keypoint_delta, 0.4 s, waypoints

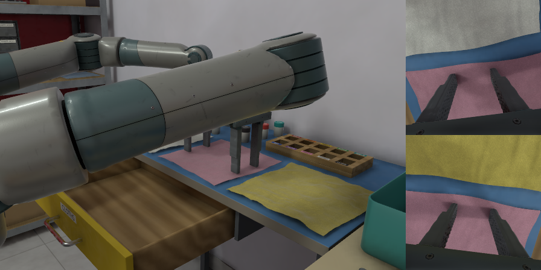R 115 357 868, 0 100 0, -77 0 -64, 59. L -12 357 1024, 0 100 0, 78 0 63, 62. Base. Camera 1155, 0 30 95, 100 -1 0

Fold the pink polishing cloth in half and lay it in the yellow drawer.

R500505500 L499504501 B500500500
